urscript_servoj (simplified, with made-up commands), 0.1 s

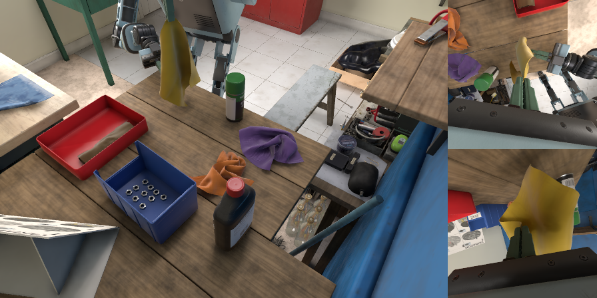R joints 56 5 -50 109 -162 49 11, 511 132 130, 59 76 -29, -79 62 1, 2. L joints 158 31 -111 87 124 -94 11, 512 181 349, 0 0 -100, -63 -77 0, 2. Torso joints 402. Base. Camera 1253 670 750, -60 -26 -75, -39 92 -1
right: servoj([0.9836, 0.0934, -0.8700, 1.9031, -2.8278, 0.8592, 0.1973])
right: rq_move(251)
left: servoj([2.7536, 0.5477, -1.9437, 1.5222, 2.1624, -1.6356, 0.1937])
left: rq_move(250)
set_torso([0.402])
set_base([0.000, 0.000, 0.0000])

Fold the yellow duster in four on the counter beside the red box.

right: servoj([1.0116, 0.1196, -0.8704, 1.9387, -2.7783, 0.9329, 0.1935])
right: rq_move(255)
left: servoj([2.7401, 0.5693, -1.9231, 1.5437, 2.1482, -1.6308, 0.1618])
left: rq_move(254)
set_base([0.000, 0.000, 0.0001])
